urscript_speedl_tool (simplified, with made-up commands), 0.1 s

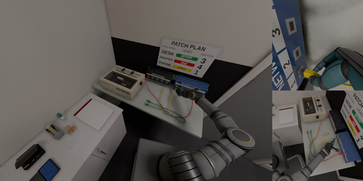R 380 618 582, -26 3 96, -3 100 -4, 1, tips 12 31 103, 13 50 105, 5 38 53. Base. Camera 693, 0 74 67, 100 0 0

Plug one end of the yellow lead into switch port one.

speedl(in_tool([0.000, 0.000, 0.000, 0.00, 0.00, 0.00]), a=5)
rq_move(255)
set_thumb([0.000, 0.000, 0.000])
set_index([0.000, 0.000, 0.000])
set_middle([0.000, 0.000, 0.000])
set_base([0.000, 0.000, 0.00])
